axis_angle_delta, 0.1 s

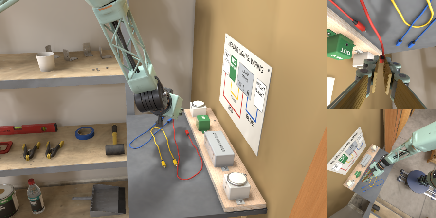R 885 512 102, 37 74 -55, -86 50 10, 11. Camera 694 -598 689, 11 88 -46, 99 -12 0

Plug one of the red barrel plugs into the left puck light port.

position: -0.1 2.0 0.0; rotation: 0.06 0.10 -0.99 9.6; gripper: 0.0
